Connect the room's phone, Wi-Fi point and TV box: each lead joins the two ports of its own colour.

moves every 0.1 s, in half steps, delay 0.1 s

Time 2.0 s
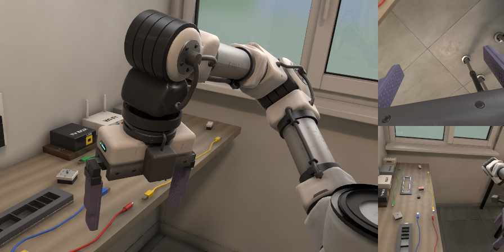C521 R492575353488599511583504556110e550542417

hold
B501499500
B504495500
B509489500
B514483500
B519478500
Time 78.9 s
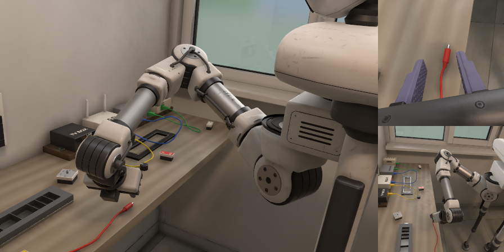C521 R474617435507572569599500489042e505546472

R500502500
hold
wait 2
R504516514500494500500
R506532528500488500500
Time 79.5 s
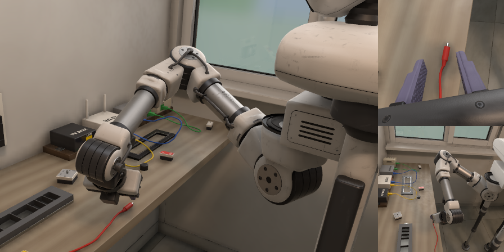C521 R474618435507572569599500489042e504547472

R508546534500486500500
R508550532500488500500
R506546522
R502536512500496500500
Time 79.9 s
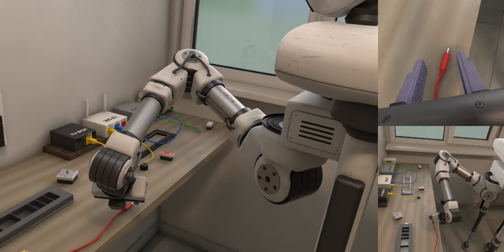C521 R475626441502572569600500498042e507550476

R500522504
hold
hold
hold
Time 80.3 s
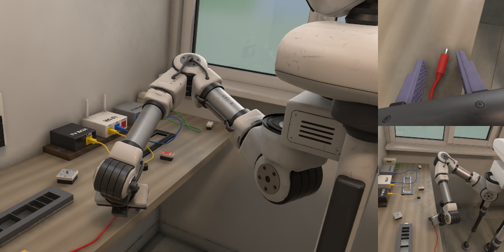C521 R476631442501572569600500499042e507552477

R500504502500500500460
R500504502500500500460
R500504502500500500460
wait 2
R500504502500500500469
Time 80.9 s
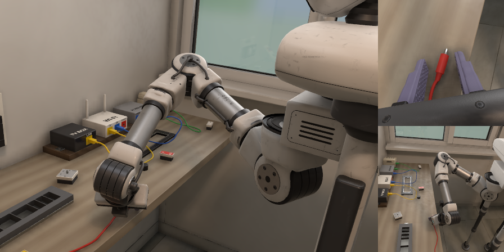C521 R476631442501572570600499499031e506553477

hold
hold
hold
hold
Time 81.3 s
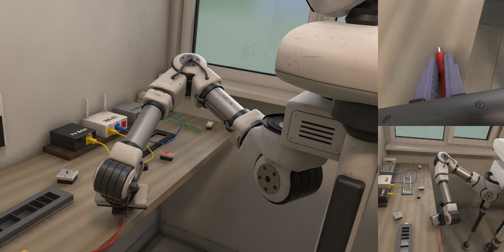C521 R476631442501572570600500499011e506552477

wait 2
R498482506
R498458514498498500500
R496434538498492502500
R496426562500486500500
R496426584500482500500e616460541
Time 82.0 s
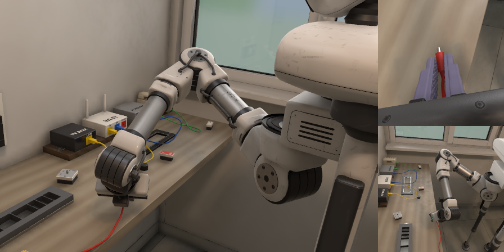C521 R475624445499572569600500502011e513547479

R494432594500478500500e626492553
R494432600500476500500e628516555
R494434602500478500500e626514541
R494434602500478500500e624504525
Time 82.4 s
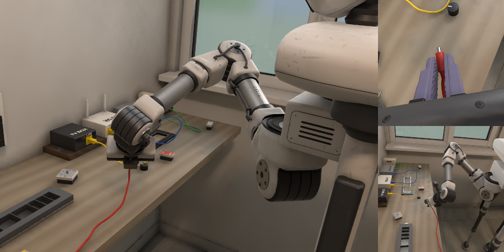C521 R474609463489573568599500517011e538544489

R496436602502478500500
R500440604500478500500e610516511
R506448606500478500500e598552518
R512454608500480500500e590562518
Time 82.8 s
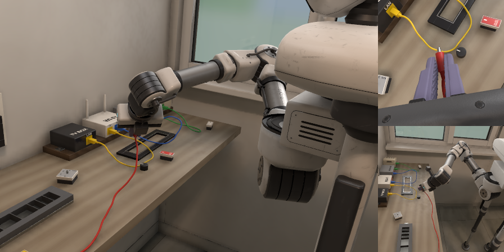C521 R473596484479573565595500531011e561546493

R515460610500482500500
R519466612500486500500
R523474612498486498500
R527480612498486498500
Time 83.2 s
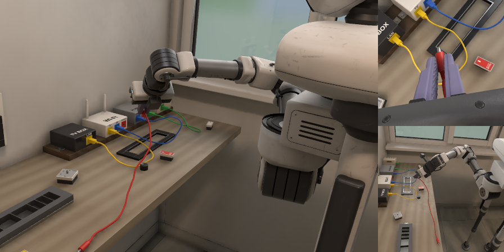C521 R476588506471573561590500543011e578556495

R531484612500488500500
R535488610500490500500
R537494610498492498500
R541500610498494498500
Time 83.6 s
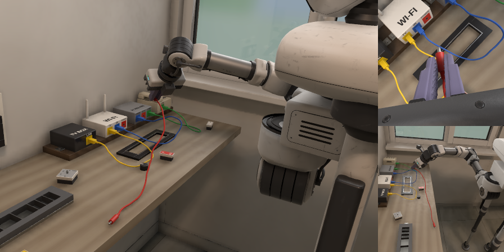C521 R481584528466574558586500551011e589562494

R543504610498494498500
R544506608500494500500
R544508608500494500500
R544512608500494498500
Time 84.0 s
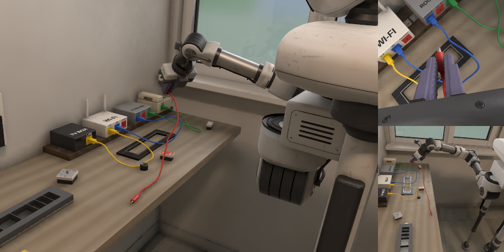C521 R490584551464575555584500555011e593567493

R542516608498494498500
R534522608498490498500
R528528608500486500500
R510540602502480500500
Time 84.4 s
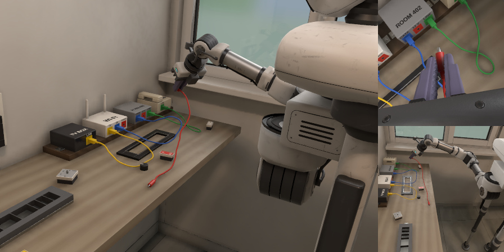C521 R498586573462576552581500559011e591571495

R488552588502474500500
R452566550502466502500
R426572512504462504500
R410572482504462504500
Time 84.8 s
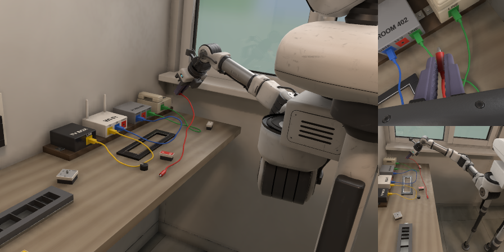C521 R496596591453576545569500572011e580578499

R410570472504466504500
R422570472502472504500
R440568480502478504500
R462558490500486502500
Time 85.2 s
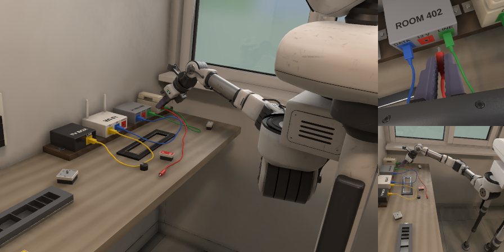C521 R479610587441573535550500586011e571588501

R478546498
R490526500
hold
hold
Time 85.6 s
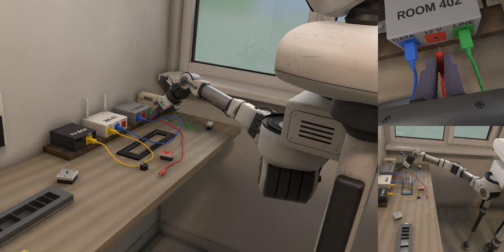C521 R474620586438572531545500589011e568594501

hold
hold
R494498504
R486498506500500502500
R484498506502500502500
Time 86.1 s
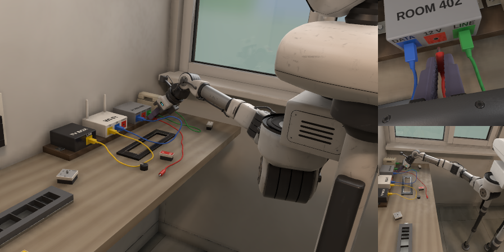C521 R473619586438572531545500589011e567593501

R488500504
R488500504
R488500506
R488500508
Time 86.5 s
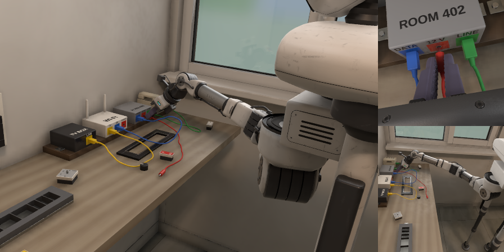C521 R470619588438571532545500589011e564593501

R486502508500500502500
R482504510
R480504510502500504500
R480504510
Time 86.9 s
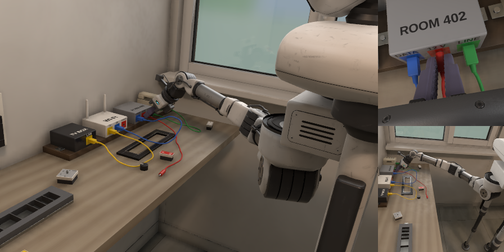C521 R468619589437571531545500590011e561593501

R480502510
hold
R480502510
hold
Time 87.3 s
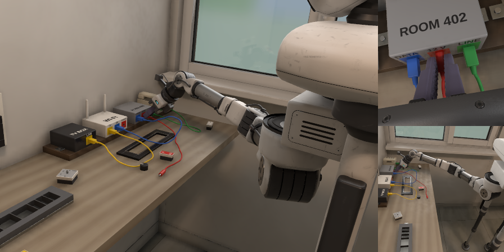C521 R468619589438572530544501590011e559592501

hold
R488502506504502504500
R494502504504502502500
R500502500
R502502498502500500500
hold
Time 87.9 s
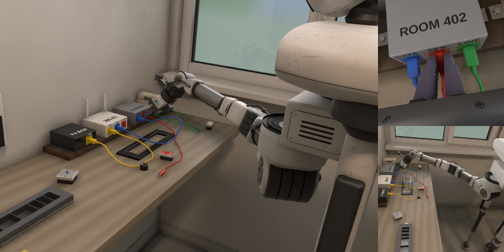C521 R468619589438572531545500589011e561592501

hold
R502502498498500500517
hold
hold
hold
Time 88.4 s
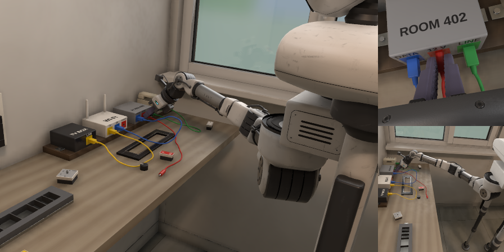C521 R468619589437571532545500589011e561593501

hold
hold
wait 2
R508480496
R518460490
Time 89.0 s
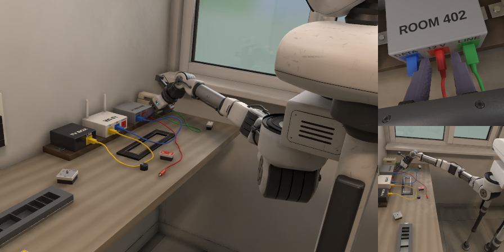C521 R469619588437572531545500589028e561593501

R528444476502494500500
R532446458500488500500
R532466436500476500500
R526486418498468502500
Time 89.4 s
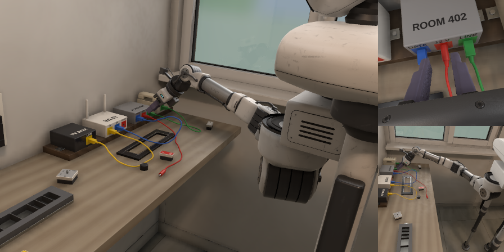C521 R474610583437572529541499591028e569590501

R522502408498462502500e556536486
R520508404498460502500e548538486
R522508402498460502500e544534486
R522506404498460502500e540532484
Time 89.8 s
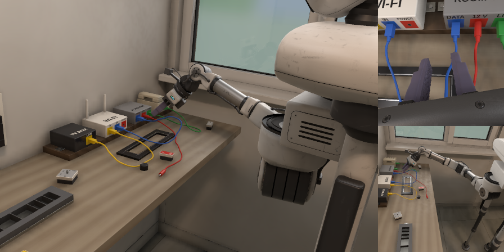C521 R479609566431571514519500598028e581595498

R524506404498460500500
R524508404500458500515
R524508404500460500500
R524508404498460502500
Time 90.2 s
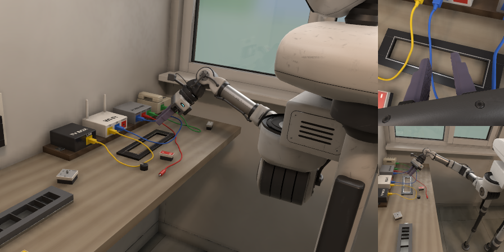C521 R484611547430571495492499600028e589601495

R524506404498460500500
R526506404498458500500
R526506404498460500500
R526508404498460500500
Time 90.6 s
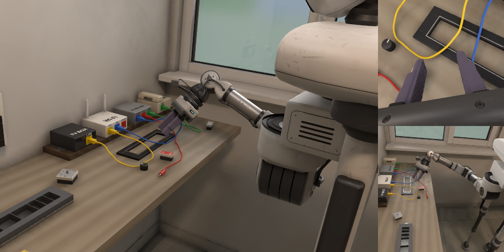C521 R489612527434571476465499594043e594605492

R526508404498460500500
R526508406498460500500
R526510410500462500500
R520516418500466500500
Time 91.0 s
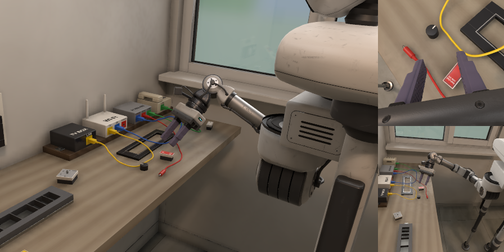C521 R495614508443571459442499581043e598610489

R510524440500476500500
R500528462498486500500
R498520482
R498508494
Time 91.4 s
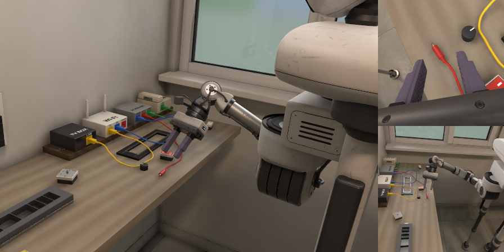C521 R497617496451572451429499570043e599614487

hold
hold
hold
R490512488500504498500
R482524476500508498500
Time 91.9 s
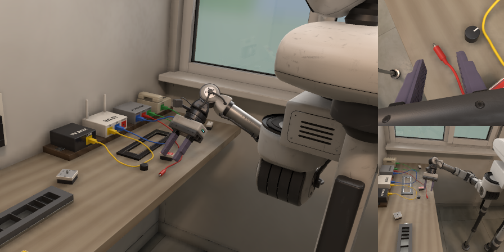C521 R497619495451571450428500569043e598615487

R478536470500508498500
R480540472500508500500
R484538482
R492532490
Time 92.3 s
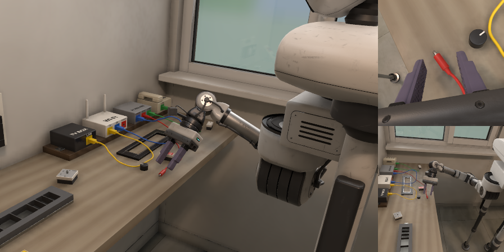C521 R493626490450572452432500573043e599619485

R498520496
R500510500
hold
R500506500500500498500
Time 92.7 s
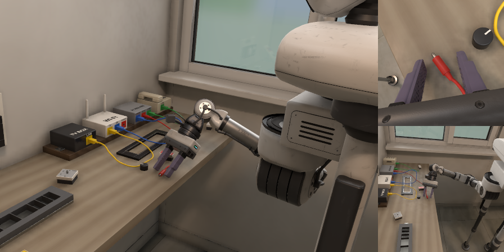C521 R492629488448572453432500573042e599621484

R500506500500500498460
R500506500500500498460
R500506500500500498460
hold
R502504496498500496467
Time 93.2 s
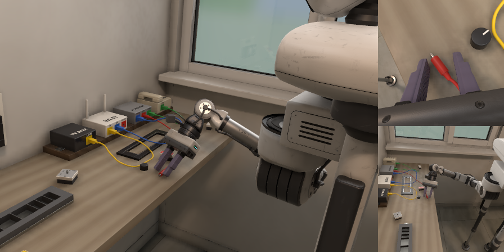C521 R492630489448572454433499574026e599622484

R502504496
hold
hold
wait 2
R500484500
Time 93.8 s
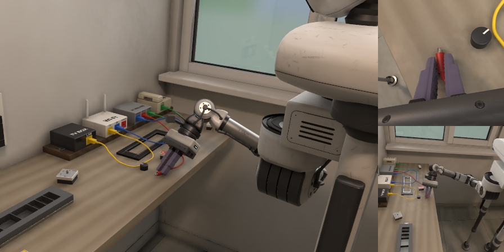C521 R492630489448572453433500574011e599621484

R498462506500504498500
R490448526500516500500
R482450546500528500500
R474458560500534500500
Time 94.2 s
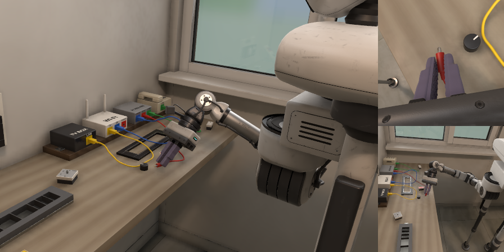C521 R491622492446572457438500578011e599617486

R472466568500538502500
R470476574500540502500
R468482578500540500500
R464488582502540498500
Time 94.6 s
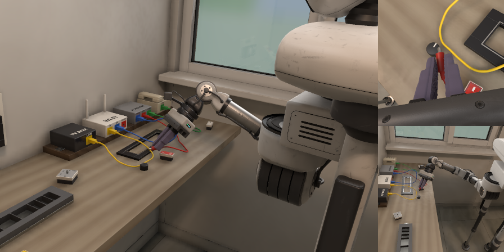C521 R485616506436572472460501592011e597612489

R464494588502540498500
R462498592502540498500
R460500594502540498500
R460500590502540498500
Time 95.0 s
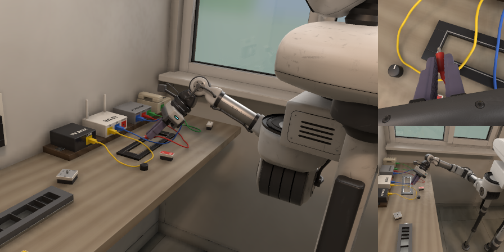C521 R477614523432573490487501599011e593607492

R462500588502540500500
R462498582502540500500
R462496576502540500500
R462494568502540500500
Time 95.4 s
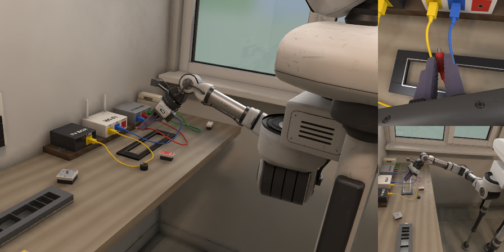C521 R469613541432573509514501599011e585601496

R464494564502540500500
R466506558502536500500
R468520548502530500500
R476536532502520500500
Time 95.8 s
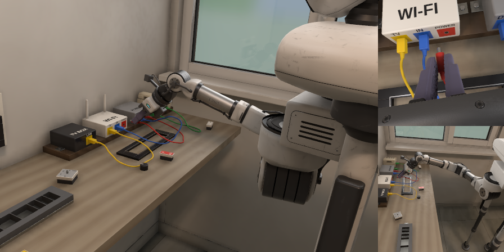C521 R462613553437573527539500592011e577596499

R484538516
R494526506
R498510502
hold
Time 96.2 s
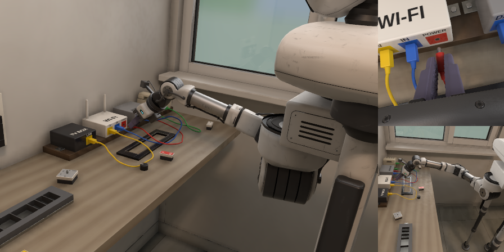C521 R459619557438572531545500589011e573598500

hold
R494502502
R488504504500500502500
R486504506
R488502506
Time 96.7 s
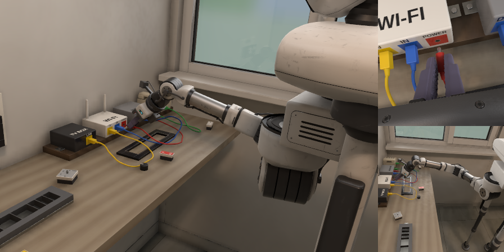C521 R458620557438572531545500590011e572598500

R488500504
R486500506
R488500506
R486500508502500502500
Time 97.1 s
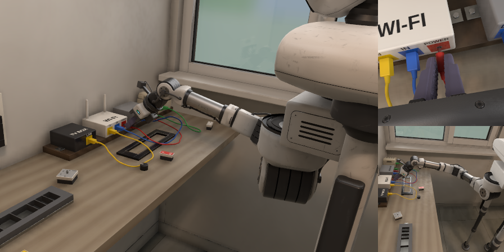C521 R456620558437572531545500589011e570598500

R480502510
R478504510502500504500
R476504510
R480504510
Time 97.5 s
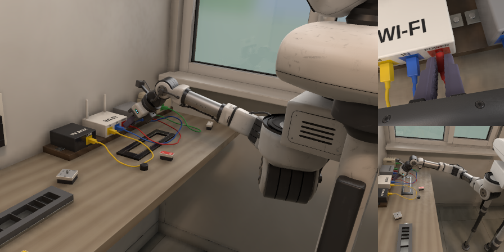C521 R454620559437571531545500589011e568598500

hold
hold
R488502506
R494502502502500502500
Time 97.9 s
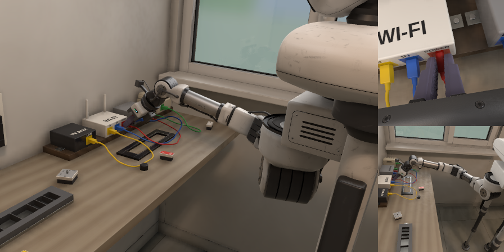C521 R454620559438572530545501589011e567597500

R498502498
R502502496
hold
hold
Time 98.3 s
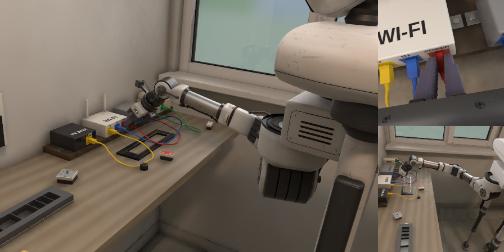C521 R454620559437571531545500589011e568597500

R502502496498500498517
hold
hold
hold
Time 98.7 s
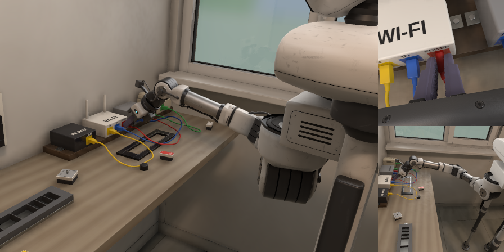C521 R454620559438572531545500589014e568597500

R500500500
hold
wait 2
R510480496
R520458490
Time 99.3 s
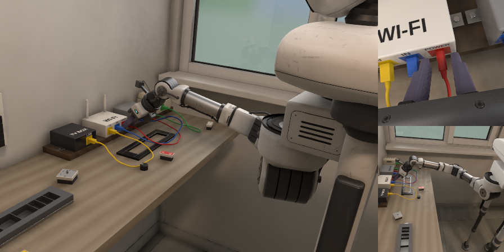C521 R454620559438572531545501589028e568597500

R534436484
R546430478500500502532
R560424474
R570424468
